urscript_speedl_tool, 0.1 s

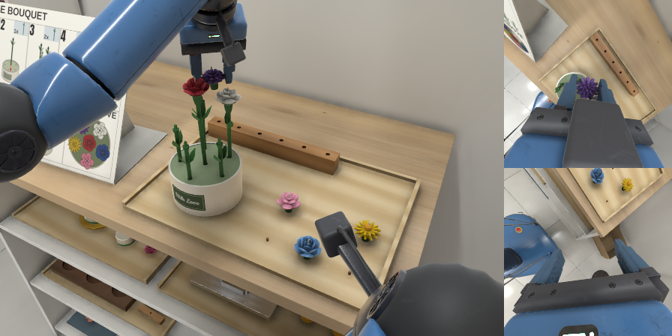R 110 391 215, 6 88 48, 79 -34 51, 94. L -68 314 643, -8 92 38, 98 0 20, 40. Base. Camera 1375, 0 62 78, 100 1 0

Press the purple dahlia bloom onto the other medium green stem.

speedl(in_tool([0.000, 0.000, 0.000, 0.00, 0.00, 0.00]), a=5) # right
rq_move(0) # right
speedl(in_tool([-0.002, -0.014, 0.003, 0.00, 0.00, 0.00]), a=5) # left
rq_move(172) # left
set_base([0.000, 0.000, 0.00])
